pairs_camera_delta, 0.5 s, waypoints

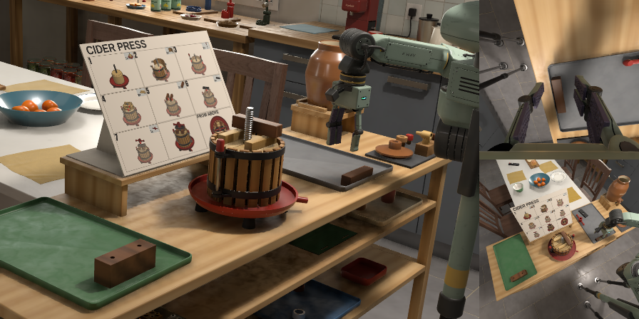R 263 -47 1911, -8 95 31, -67 -28 69, 54. Base. Camera 657, 8 -95 -31

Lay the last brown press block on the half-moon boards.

position x=+26 y=+46 z=+35 rotation rx=+1.0 ry=-8.7 rz=-3.4 | base forward=+0 left=+0 turn_left=+0.0
